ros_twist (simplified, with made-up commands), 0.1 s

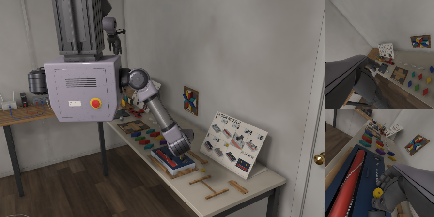R 374 -428 66, 1 0 -100, 99 13 1, 35, tips 15 21 124, 23 70 126, 5 71 125, -11 40 66, -27 38 60. L 643 -31 668, 0 0 -100, -100 0 0, 96, tips 15 12 123, 26 -105 124, 5 -106 125, -16 -106 122, -40 -102 103. Base. Camera -1198 -352 967, 94 2 -35, 1 -100 -2

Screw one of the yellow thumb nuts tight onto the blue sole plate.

right_twist: {linear: {x: -0.004, y: 0.001, z: 0.000}, angular: {x: 0.01, y: 0.00, z: 1.84}}
right_gripper: {position: 0.035}
right_thumb: {thumb_x: 0.000, thumb_y: 0.000, thumb_z: 0.000}
right_index: {index_x: 0.000, index_y: 0.000, index_z: 0.000}
right_middle: {middle_x: 0.000, middle_y: 0.000, middle_z: 0.000}
right_ring: {ring_x: 0.000, ring_y: 0.000, ring_z: 0.000}
right_little: {little_x: 0.000, little_y: 0.000, little_z: 0.000}
left_twist: {linear: {x: 0.000, y: 0.000, z: 0.000}, angular: {x: 0.00, y: 0.00, z: 0.00}}
left_gripper: {position: 0.096}
left_thumb: {thumb_x: 0.000, thumb_y: 0.000, thumb_z: 0.000}
left_index: {index_x: 0.000, index_y: 0.000, index_z: 0.000}
left_middle: {middle_x: 0.000, middle_y: 0.000, middle_z: 0.000}
left_ring: {ring_x: 0.000, ring_y: 0.000, ring_z: 0.000}
left_little: {little_x: 0.000, little_y: 0.000, little_z: 0.000}
cmd_vel: {linear: {x: 0.000, y: 0.000}, angular: {z: 0.00}}
